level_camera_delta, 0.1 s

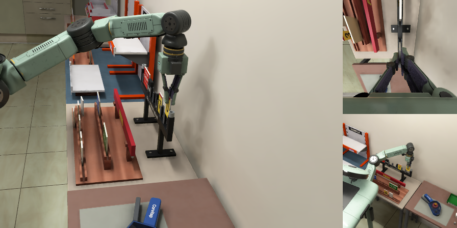R 38 471 1044, 1 100 0, 97 -1 26, 4. Base. Camera 1530, 4 45 89, 100 -9 0

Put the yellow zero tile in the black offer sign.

R501523500500500500496 B500500500
